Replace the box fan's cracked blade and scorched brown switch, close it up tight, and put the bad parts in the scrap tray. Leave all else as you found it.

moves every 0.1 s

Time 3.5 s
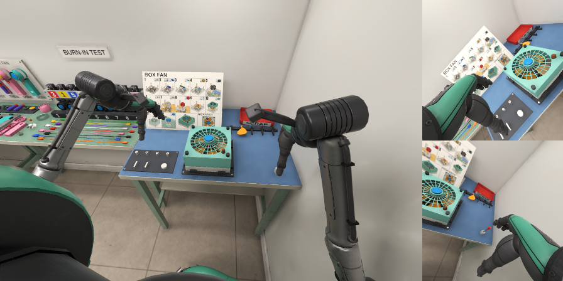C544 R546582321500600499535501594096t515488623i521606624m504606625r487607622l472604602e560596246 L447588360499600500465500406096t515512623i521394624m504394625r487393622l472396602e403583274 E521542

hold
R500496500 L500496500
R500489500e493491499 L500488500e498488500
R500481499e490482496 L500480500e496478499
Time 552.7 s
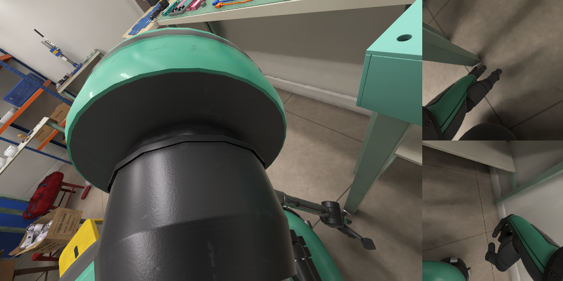C545 R546631189467594493593532484005t518532606i518561608m507544574r490540566l479539560e471587145 L509722270452579463436439452052t569412586i535354593m505336586r477352594l451377583e469599287 E580549

L502497502m500502502
L502497501m500505509
L502497501m500505508
L502498502
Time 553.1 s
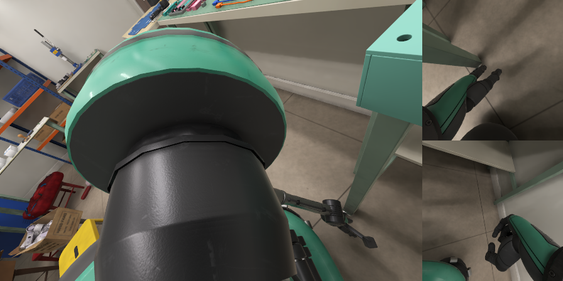C545 R546631189467594493593532484005t518532606i518561608m507544574r490540566l479539560e471587145 L510721271451579463437439453050t569412586i535354593m505341594r477352594l451377583e469599287 E580549

L501498502m501503503
L501499501
Lm500501501
hold
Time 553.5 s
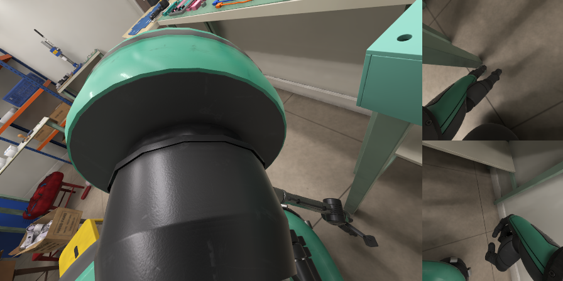C545 R546631189467594493593532484005t518532606i518561608m507544574r490540566l479539560e471587145 L511720271451579463437439453048t569412586i535354593m506344597r477352594l451377583e469599288 E580549

Lm500500501
Lm500499500
hold
hold
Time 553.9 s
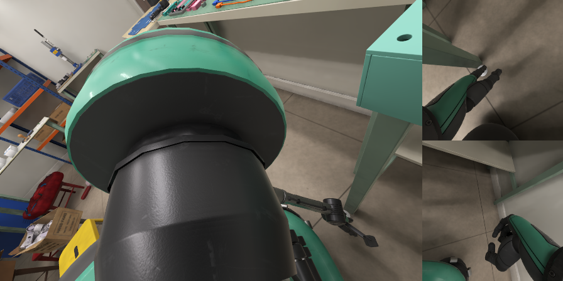C545 R546631189467594493593532484005t518532606i518561608m507544574r490540566l479539560e471587145 L511720271451579463437439453049t569412586i535354593m506342597r477352594l451377583e469599288 E580549

L496502497500500501500
L493505494499500502500
L491509493
L492510494499500502500
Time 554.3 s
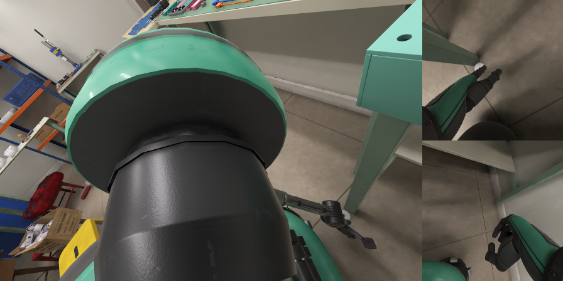C545 R546631189467594493593532484005t518532606i518561608m507544574r490540566l479539560e471587145 L508723269450578462438437453049t569412586i535354593m506343597r477352594l451377583e470599286 E580549

L494510495498500502500
L497509497498500502500
L499508499
L500507500
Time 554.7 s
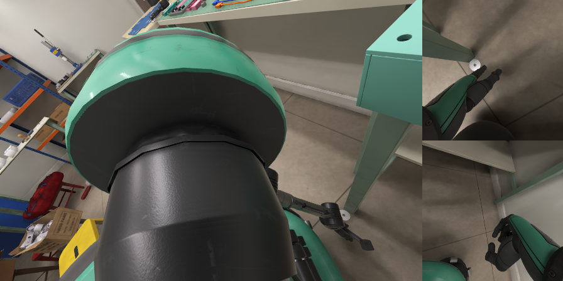C545 R546631189467594493593532484005t518532606i518561608m507544574r490540566l479539560e471587145 L506727268448575460440434455049t569412586i535354593m506343597r477352594l451377583e477600284 E580549

L500505501
L502503501501500499500
L502502501502500498500
L503501501
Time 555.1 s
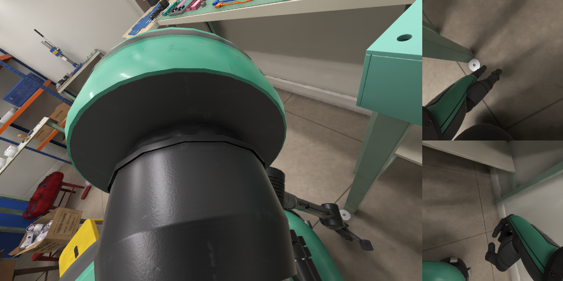C545 R546631189467594493593532484005t518532606i518561608m507544574r490540566l479539560e471587145 L507729268448576461439436454049t569412586i535354593m506343598r477352594l451377583e480600283 E580549

L502501502501500498500m500499499
L502501502
L502500502m500498496
Lm500497495
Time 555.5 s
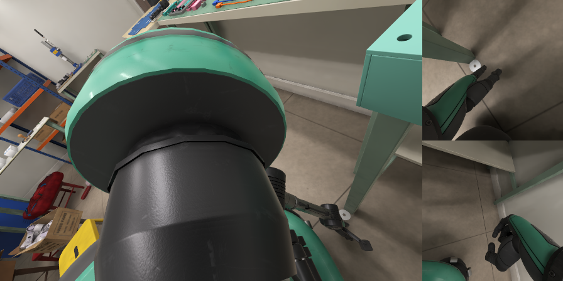C545 R546631189467594493593532484005t518532606i518561608m507544574r490540566l479539560e471587145 L507729268450577462438437453047t569412586i535354593m506345601r477352594l451377583e480600283 E580549

hold
hold
hold
L500499500m500495492
Lm500494491
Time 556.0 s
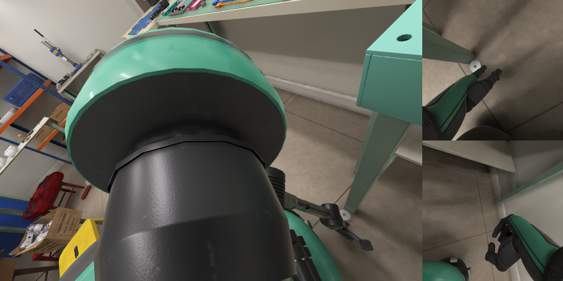C545 R546631189467594493593532484005t518532606i518561608m507544574r490540566l479539560e471587145 L508729269450578462438437453047t569412586i535354593m505346602r477352594l451377583e480600283 E580549

L499499500
L500498500m501493490
L500498500501500499500m501493489
L501497500m500493488
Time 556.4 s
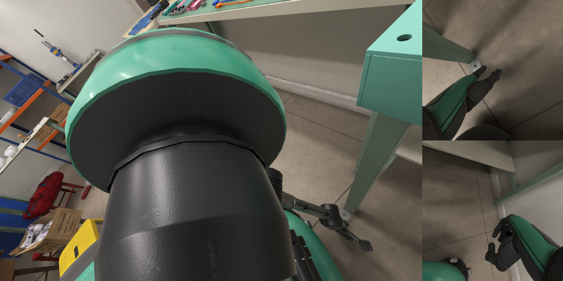C545 R546631189467594493593532484005t518532606i518561608m507544574r490540566l479539560e471587145 L507728268450578462438437453048t569412586i535354593m506345600r477352594l451377583e479600283 E580549

L501497500m500493488
L502497501m500492487
L502496501m500492486
L502496501501500499500m500491484
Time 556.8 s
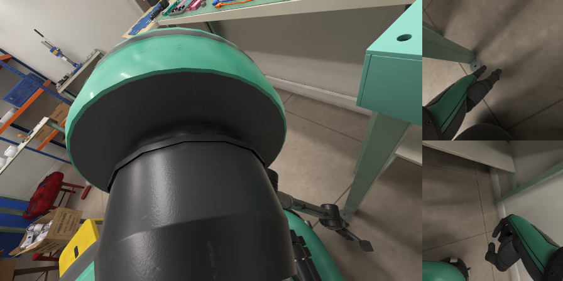C545 R546631189467594493593532484005t518532606i518561608m507544574r490540566l479539560e471587145 L507727268450578462438437453048t569412586i535354593m506344599r477352594l451377583e476600284 E580549

L502497502m500491483
L502497502m500491482
L503496503501500498500
L504496503m500491483
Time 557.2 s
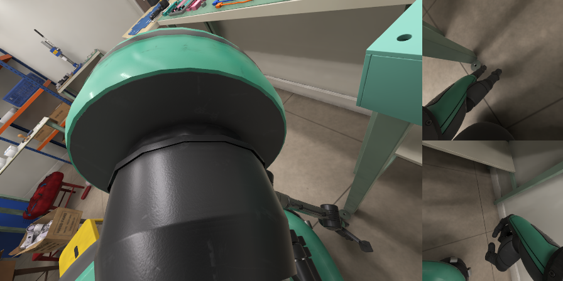C545 R546631189467594493593532484005t518532606i518561608m507544574r490540566l479539560e471587145 L507726268450578463438438453049t569412586i535354593m506343598r477352594l451377583e473600284 E580549

L504496503m500491483
L504497503
L504497503m499492484
L504497503m499492484
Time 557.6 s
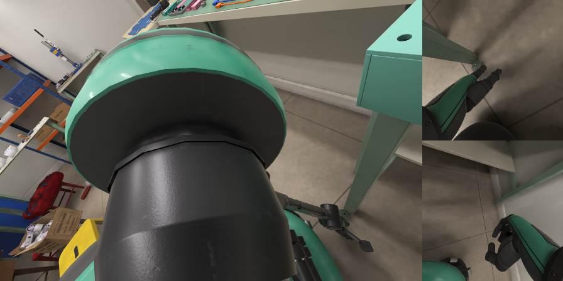C545 R546631189467594493593532484005t518532606i518561608m507544574r490540566l479539560e471587145 L507724268451579463437438452049t569412586i535354593m506342597r477352594l451377583e471599285 E580549

L504498503m499492484
Lm499492484
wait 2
Lm500492484
Lm500492484
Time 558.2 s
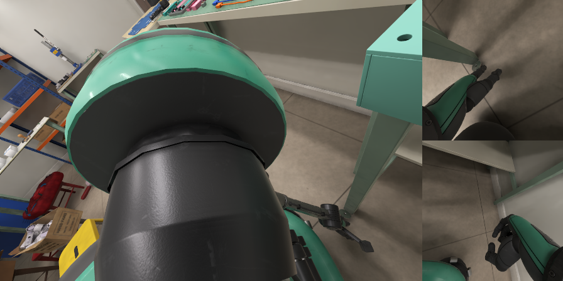C545 R546631189467594493593532484005t518532606i518561608m507544574r490540566l479539560e471587145 L508724268451579463437439452049t569412586i535354593m506342597r477352594l451377583e471599285 E580549

Lm500492484
Lm500492484
L503500503
hold
L503499503
L504498503
L504498504
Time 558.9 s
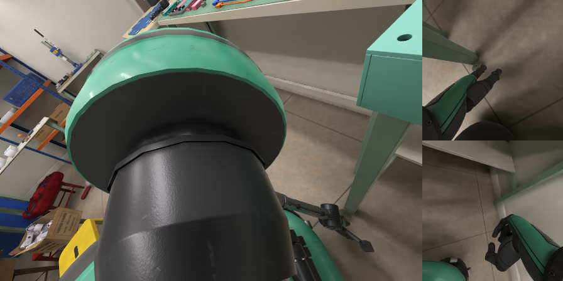C545 R546631189467594493593532484005t518532606i518561608m507544574r490540566l479539560e471587145 L508723269451579463437439452049t569412586i535354593m506341596r477352594l451377583e470599285 E580549

L504498504
L504499504m499493485
L504499503
L503499503
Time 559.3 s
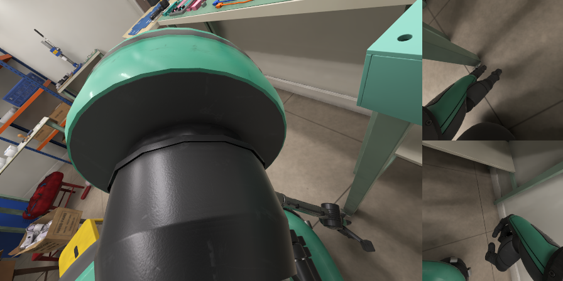C545 R546631189467594493593532484005t518532606i518561608m507544574r490540566l479539560e471587146 L509722270453580464436441451052t569412586i535354593m505337588r477352594l451377583e469599286 E580549

L502500503
L500499501m500498495
Lm500499496
L499499500m500499497
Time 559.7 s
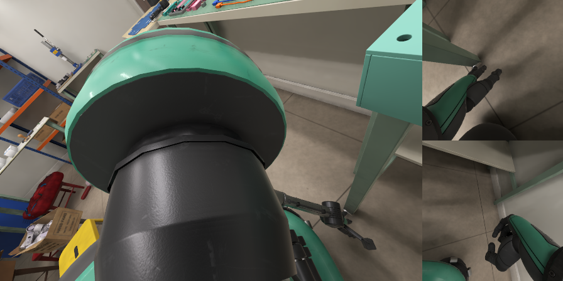C545 R546631189467594493593532484005t518532606i518561608m507544574r490540566l479539560e471587145 L510722270452580464437439452052t569412586i535354593m505335585r477352594l451377583e469599286 E580549

Lm500500498
Lm500500499
L500500500m500501500
Lm500502501
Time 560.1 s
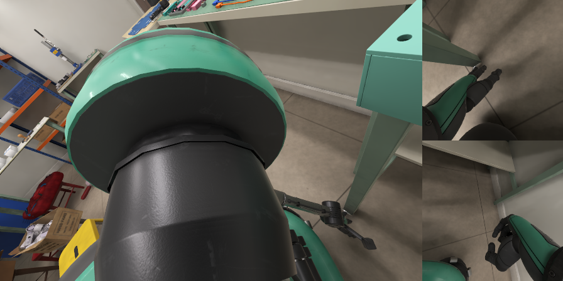C545 R546631189467594493593532484005t518532606i518561608m507544574r490540566l479539560e471587145 L510722270452580464437439452052t569412586i535354593m505337588r477352594l451377583e469599287 E580549

Lm500502502
Lm501502501
Lm501501500
hold
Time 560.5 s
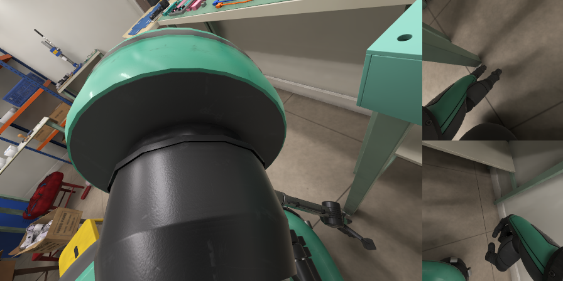C545 R546631189467594493593532484005t518532606i518561608m507544574r490540566l479539560e471587145 L510722270452580464436440452050t569412586i535354593m506341594r477352594l451377583e469599286 E580549

Lm500499497
Lm500498495
hold
Lm500497494
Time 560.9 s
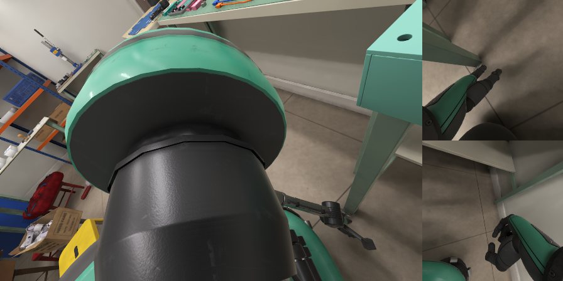C545 R546631189467594493593532484005t518532606i518561608m507544574r490540566l479539560e471587145 L510722270452580464436440452050t569412586i535354593m506341595r477352594l451377583e469599286 E580549

L501500500m500497493
L501499501m500497493
L501499501m500497494
L501499501m500498494
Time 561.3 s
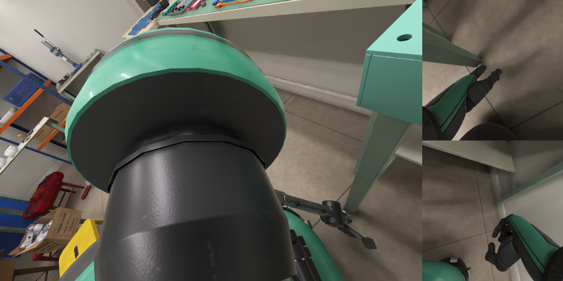C545 R546631189467594493593532484005t518532606i518561608m507544574r490540566l479539560e471587145 L510722270452580464437439452050t569412586i535354593m506339592r477352594l451377583e469599287 E580549

L502498501m500498495
L502498501m500498495
L502498501m500501500
Lm500502504
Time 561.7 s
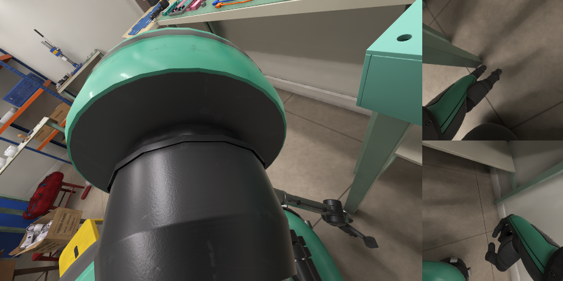C545 R546631189467594493593532484005t518532606i518561608m507544574r490540566l479539560e471587145 L511721271451579463437439452050t569412586i535354593m506341594r477352594l451377583e469599287 E580549

L502499502m500502503
L502499502m500502502
L502500503
L502500502m500501502
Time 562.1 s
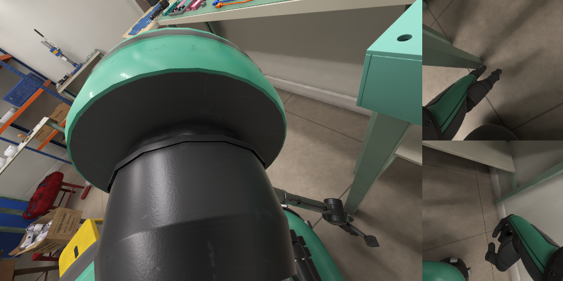C545 R546631189467594493593532484005t518532606i518561608m507544574r490540566l479539560e471587145 L512720272452580464437439452049t569412586i535354593m506343597r477352594l451377583e469599288 E580549

L503500503m500501502
L503500502m499501501
L502500502
L502501502
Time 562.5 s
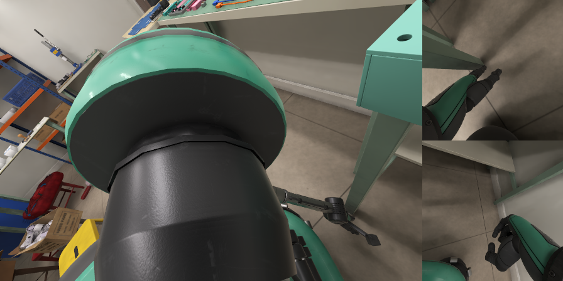C545 R546631189467594493593532484005t518532606i518561608m507544574r490540566l479539560e471587145 L513720272452580464436440452049t569412586i535354593m506343597r477352594l451377583e470599288 E580549

hold
Lm499502503
hold
hold
hold
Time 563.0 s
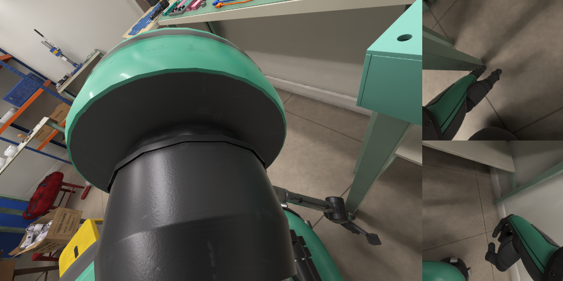C545 R546631189467594493593532484005t518532606i518561608m507544574r490540566l479539560e471587145 L513720273452580464436440452049t569412586i535354593m506343597r477352594l451377583e470599288 E580549

L499501500
L500500501
L501500501
L501500501m500502503
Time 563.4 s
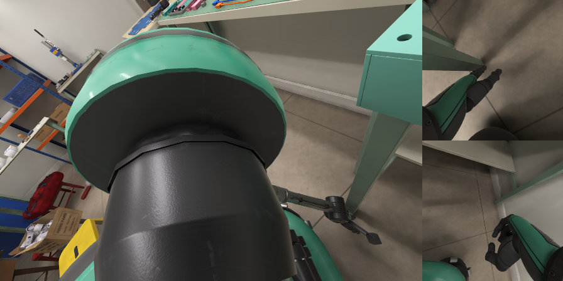C545 R546631189467594493593532484005t518532606i518561608m507544574r490540566l479539560e471587145 L514720273452580464436440452049t569412586i535354593m505343597r477352594l451377583e470599288 E580549

hold
hold
hold
hold
Lm500501501
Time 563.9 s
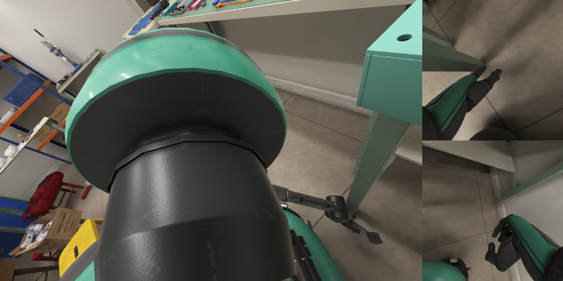C545 R546631189467594493593532484005t518532606i518561608m507544574r490540566l479539560e471587145 L514720273452580464437440452048t569412586i535354593m505343598r477352594l451377583e471599288 E580549

L499501500
hold
hold
L499500499m501501501
L499498500
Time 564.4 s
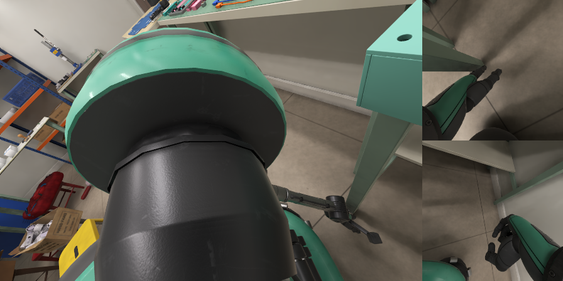C545 R546631189467594493593532484005t518532606i518561608m507544574r490540566l479539560e471587145 L514720273452580464436440452049t569412586i535354593m505343598r477352594l451377583e471599288 E580549

L499497500
L500496499
L499496498m500499499
L497496498
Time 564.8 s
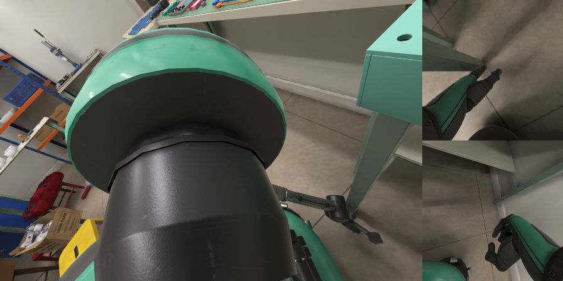C545 R546631189467594493593532484005t518532606i518561608m507544574r490540566l479539560e471587145 L514719273451579463437439452048t569412586i535354593m506344598r477352594l451377583e469599289 E580549

L494498496
L493501495
L492506495
L492510496501500498500
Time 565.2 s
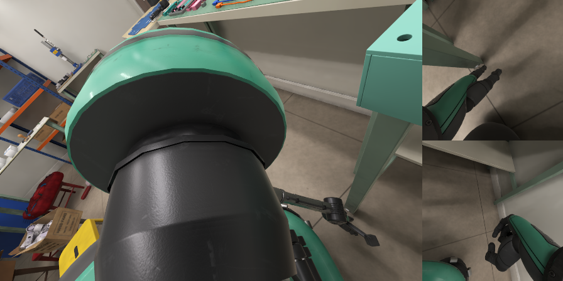C545 R546631189467594493593532484005t518532606i518561608m507544574r490540566l479539560e471587145 L511719271451579463437439452049t569412586i535354593m506343598r477352594l451377583e467599288 E580549

L493511496
L495510497502500498500
L499506499
hold
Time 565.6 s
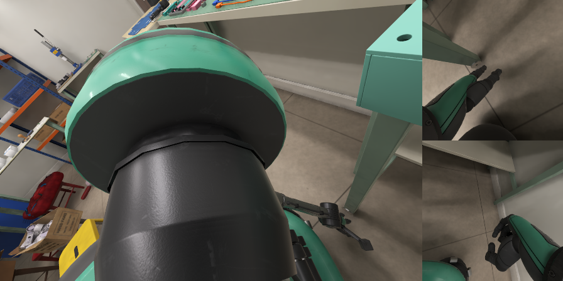C545 R546631189467594493593532484005t518532606i518561608m507544574r490540566l479539560e471587145 L509723270453581465435442451049t569412586i535354593m506343598r477352594l451377583e469599286 E580549

L500500500
hold
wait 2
L503504502501500499500
L506508504502500497500
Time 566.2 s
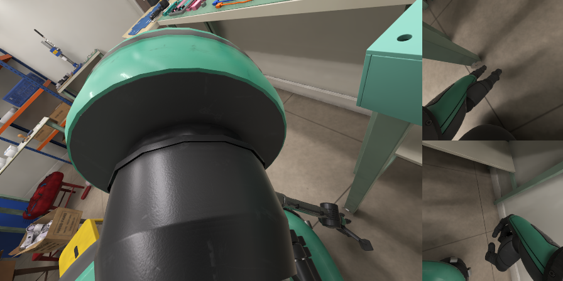C545 R546631189467594493593532484005t518532606i518561608m507544574r490540566l479539560e471587145 L509724270454582465435442451049t569412586i535354593m506343598r477352594l451377583e470599285 E580549

L507509504503500496500
L505508503503500496500
L505506503502500497500
L503504503501500498500
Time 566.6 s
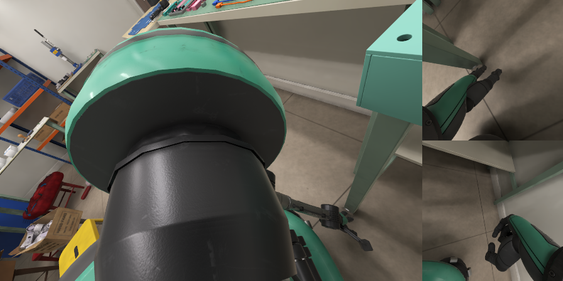C545 R546631189467594493593532484005t518532606i518561608m507544574r490540566l479539560e471587145 L512728272458585468432447449049t569412586i535354593m506343598r477352594l451377583e475600283 E580549

L503503502501500498500
L503502502
L503501502501500499500
L503500502501500499500m499499499
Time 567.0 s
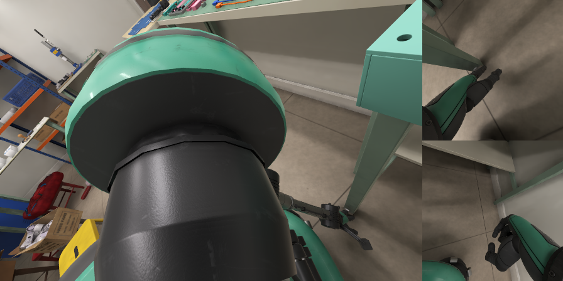C545 R546631189467594493593532484005t518532606i518561608m507544574r490540566l479539560e471587145 L513729273460586469431449448048t569412586i535354593m506345600r477352594l451377583e477600283 E580549

L502500502
L502500502m499497496
Lm499496495
hold
hold
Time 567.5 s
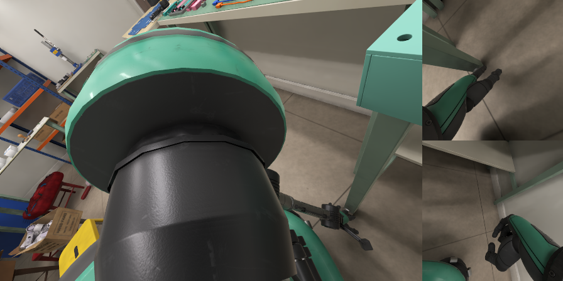C545 R546631189467594493593532484005t518532606i518561608m507544574r490540566l479539560e471587145 L514729274460587470431450448047t569412586i535354593m506346602r477352594l451377583e477600283 E580549

Lm499495492
Lm499494491
Lm499493490
Lm499494493
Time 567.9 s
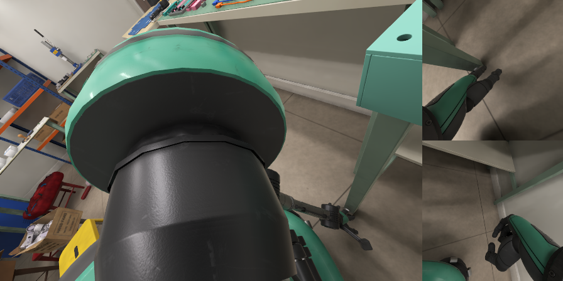C545 R546631189467594493593532484005t518532606i518561608m507544574r490540566l479539560e471587145 L513729273460586470431450448047t569412586i535354593m506345600r477352594l451377583e477600283 E580549

Lm500495493
L503499502m500493491
L503498502m500492489
L503497501
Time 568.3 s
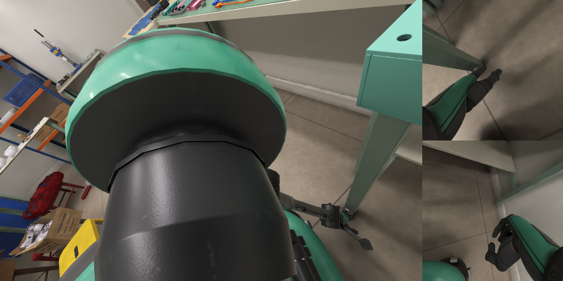C545 R546631189467594493593532484005t518532606i518561608m507544574r490540566l479539560e471587145 L513729273460586469431449448048t569412586i535354593m506345600r477352594l451377583e477600283 E580549

L503497501501500499500m500492488
L503496501m500492488
L503495502501501498500m500492487
L503495502502501497500
